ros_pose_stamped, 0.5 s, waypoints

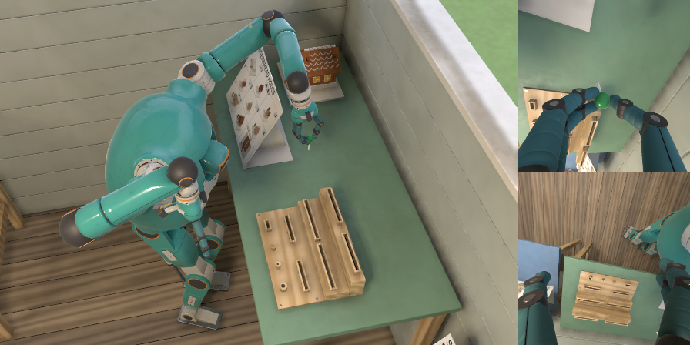R 202 -398 1218, 0 0 -100, -59 81 0, 126, tips 0 -84 140, 12 83 141, -12 83 141. L 456 135 1060, 22 -4 -98, 83 54 16, 14, tips 0 16 145, 12 -15 147, -12 -15 147. Base. Camera 544 -1174 2422, -13 63 -76, 98 17 -3
right_pose: {position: {x: 0.2022, y: -0.3980, z: 1.2177}, orientation: {x: 0.312, y: -0.950, z: 0.001, w: 0.002}}
right_gripper: {position: 0.1261}
right_thumb: {thumb_x: 0.0000, thumb_y: -0.0844, thumb_z: 0.1402}
right_index: {index_x: 0.0115, index_y: 0.0829, index_z: 0.1413}
right_middle: {middle_x: -0.0115, middle_y: 0.0825, middle_z: 0.1414}
left_pose: {position: {x: 0.4559, y: 0.1346, z: 1.0603}, orientation: {x: 0.478, y: 0.871, z: 0.035, w: 0.104}}
left_gripper: {position: 0.0136}
left_thumb: {thumb_x: 0.0000, thumb_y: 0.0158, thumb_z: 0.1453}
left_index: {index_x: 0.0115, index_y: -0.0147, index_z: 0.1468}
left_middle: {middle_x: -0.0115, middle_y: -0.0150, middle_z: 0.1468}
base: {forward: 0.0000, left: 0.0000, turn_left: 0.000}

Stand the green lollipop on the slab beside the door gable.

right_pose: {position: {x: 0.2021, y: -0.3978, z: 1.2175}, orientation: {x: 0.312, y: -0.950, z: 0.001, w: 0.003}}
right_thumb: {thumb_x: 0.0000, thumb_y: -0.0843, thumb_z: 0.1403}
right_index: {index_x: 0.0115, index_y: 0.0827, index_z: 0.1412}
right_middle: {middle_x: -0.0115, middle_y: 0.0826, middle_z: 0.1414}
left_pose: {position: {x: 0.4416, y: 0.3320, z: 1.0644}, orientation: {x: 0.209, y: 0.972, z: 0.058, w: 0.086}}
left_gripper: {position: 0.0005}
left_thumb: {thumb_x: 0.0000, thumb_y: 0.0055, thumb_z: 0.1413}
left_index: {index_x: 0.0115, index_y: -0.0058, index_z: 0.1439}
left_middle: {middle_x: -0.0115, middle_y: -0.0062, middle_z: 0.1439}
base: {forward: 0.0000, left: -0.0001, turn_left: 0.000}
